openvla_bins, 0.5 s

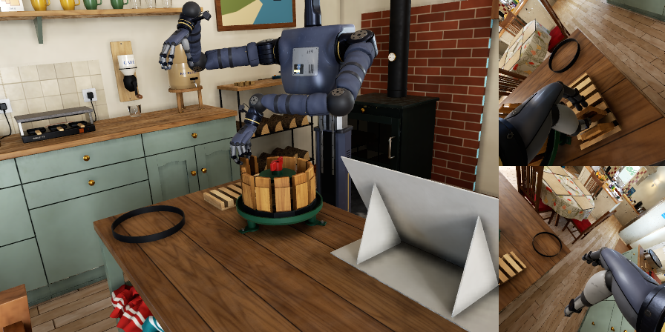R -266 -389 1501, 7 95 30, -64 28 -72, 96, tips 15 -12 123, 21 106 124, 4 106 125, -13 107 122, -28 104 102. L -22 -25 1502, 19 91 37, 81 -36 46, 22, tips 15 -29 125, 24 -65 125, 6 -65 126, -10 -40 66, -22 -39 60. Base. Camera 560, -7 -95 -30

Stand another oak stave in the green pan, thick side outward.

128 128 128 128 128 128 255 128 128 128 128 128 128 128 128 128 128 128 128 128 128 128 129 130 129 128 128 128 0 128 120 128 128 135 128 128 136 128 128 128 128 128 128 128 128 128 128
